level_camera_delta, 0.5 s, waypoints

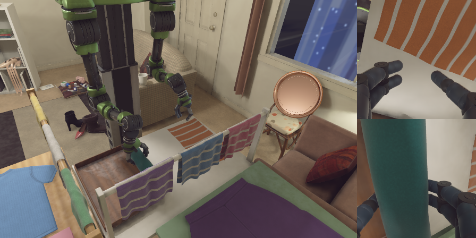R -152 867 834, 36 90 25, 72 -44 54, 56, tips 0 -54 145, 12 19 147, -12 19 147. L 69 821 1133, 1 100 -1, 81 -1 -59, 40, tips 0 29 145, 12 -28 147, -12 -28 147. Base. Camera 1004, 3 59 80, 100 -5 0

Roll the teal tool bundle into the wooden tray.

R496500493500506500486t500516500i500487496m500488496 L501500500500500500501t500501501i500500500m500500500 B500500500
